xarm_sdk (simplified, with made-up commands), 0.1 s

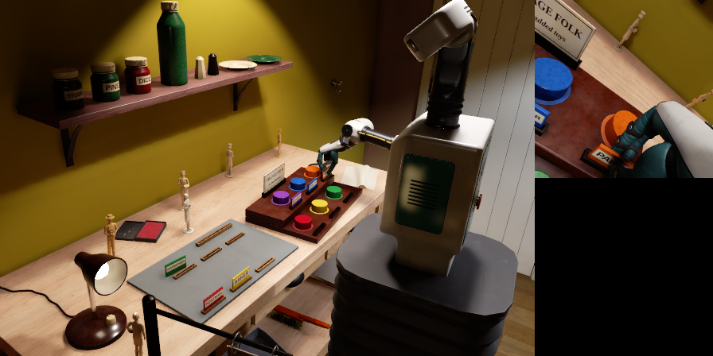R 466 -608 966, 7 1 -100, 100 -2 7, 4, tips 14 35 124, 23 54 125, 6 54 125, -10 43 56, -22 42 51. Base. Camera -142 934 1684, 45 -79 -42, -87 -50 2
arm.set_servo_cartesian([466.1, -607.7, 966.5, 176.3, -0.5, 88.9])
arm.set_gripper_position(39)
arm.move_thumb(14.5, 34.6, 124.3)
arm.move_index(23.4, 53.5, 125.4)
arm.move_middle(6.2, 54.3, 124.8)
arm.move_ring(-10.0, 43.2, 55.6)
arm.move_little(-21.9, 41.7, 50.9)
base.move(0.0, 0.0, 0.0)

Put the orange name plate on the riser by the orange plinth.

arm.set_servo_cartesian([466.1, -607.8, 966.2, 176.3, -0.5, 88.9])
arm.set_gripper_position(162)
arm.move_thumb(14.5, 29.5, 124.4)
arm.move_index(23.5, 63.4, 125.6)
arm.move_middle(6.2, 61.6, 124.8)
arm.move_ring(-10.0, 41.2, 59.6)
arm.move_little(-21.9, 40.2, 54.4)
base.move(-0.1, 0.0, 0.0)
